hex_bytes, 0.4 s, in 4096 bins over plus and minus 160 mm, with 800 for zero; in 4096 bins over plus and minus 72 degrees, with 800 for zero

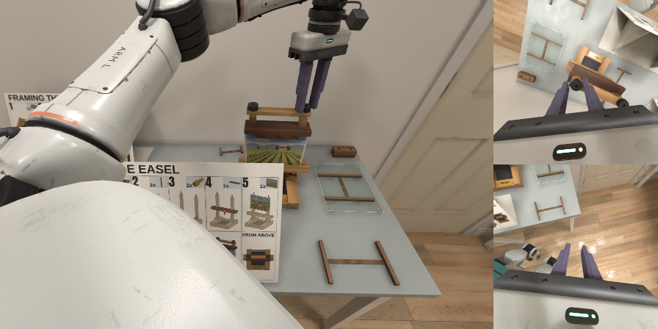R 364 232 -58, 13 94 32, 92 0 -39, 28. L 157 248 494, 0 100 0, -87 0 -48, 36. Base. Head 46 43. Camera 556, 0 68 73, 100 0 0

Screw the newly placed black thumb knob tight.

800800800800800800C8E8038067FE8098082FFB88800800800800800
